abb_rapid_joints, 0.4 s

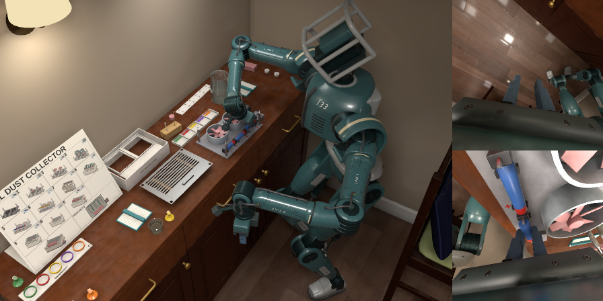R joints 91 48 -107 119 -80 104 -148, 296 -249 42, -42 -34 -84, 63 -77 0, 17. L joints 86 62 -81 93 88 -95 5, 481 355 107, 0 0 -100, -45 -89 0, 29. Torso joints 375. Base. Camera 705 1220 1359, -14 -70 -70, -97 23 -4
T_ROB_R: MoveAbsJ [91.0,48.0,-106.6,118.6,-79.7,103.6,-148.0], vmax, fine, tool0;
T_ROB_R: g_MoveTo 16.6;
T_ROB_L: MoveAbsJ [85.9,61.6,-80.8,93.0,88.4,-95.5,4.5], vmax, fine, tool0;
T_ROB_L: g_MoveTo 28.7;
Set_torso [374.6];
Set_base [0.0,0.0,0.0];

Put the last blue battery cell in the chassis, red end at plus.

T_ROB_R: MoveAbsJ [89.8,47.7,-107.1,117.9,-81.1,102.7,-148.3], vmax, fine, tool0;
T_ROB_R: g_MoveTo 0.0;
Set_base [0.1,0.2,0.0];
